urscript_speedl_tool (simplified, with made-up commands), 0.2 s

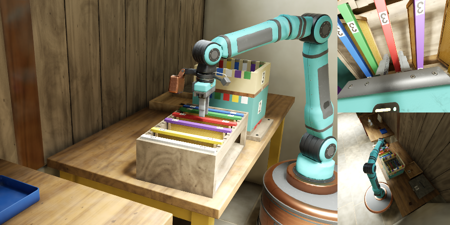R 143 433 1295, 0 100 0, -41 0 -91, 27. Camera 609, 1 32 95, 100 -3 0

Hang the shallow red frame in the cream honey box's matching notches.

speedl(in_tool([-0.003, -0.002, 0.039, 0.00, 0.00, 0.00]), a=5)
rq_move(193)
